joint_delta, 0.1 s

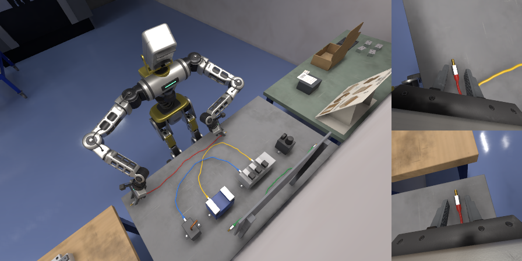R joints 75 74 -105 97 -131 80 127, 381 -531 35, 0 -58 -82, -100 -1 0, 35. L joints 66 27 -96 110 -131 106 148, 383 149 35, 21 43 -88, 90 -44 0, 35. Torso joints 466. Base. Camera 906 -339 1067, -52 29 -81, 62 78 -12

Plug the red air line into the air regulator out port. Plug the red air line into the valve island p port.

R484488496486494483512500 L488497491486484485499500
